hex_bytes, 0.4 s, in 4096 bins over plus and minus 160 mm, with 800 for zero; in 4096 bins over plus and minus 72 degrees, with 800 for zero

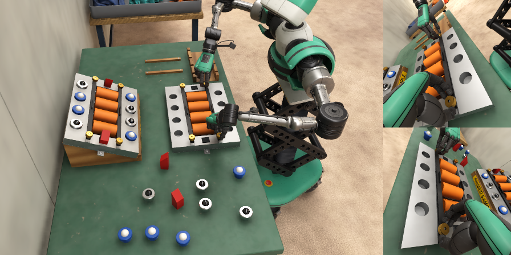R 68 1005 1338, -1 100 2, -37 1 -93, 24, tips 15 28 124, 25 67 126, 6 67 125, -9 41 57, -22 42 51. L 111 1005 995, 0 100 -1, 32 -1 -95, 23, tips 15 -29 124, 24 -68 125, 6 -68 125, -9 -42 56, -22 -42 51. Base. Camera 1061, 0 70 72, 100 0 0

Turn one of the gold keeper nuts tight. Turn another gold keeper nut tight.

7F180F7FC7FE8023C4C028008008008008008008008008008008008008008008008128007F97F77FF3C2C4080080080080080D800800800800800800800800800800800800800
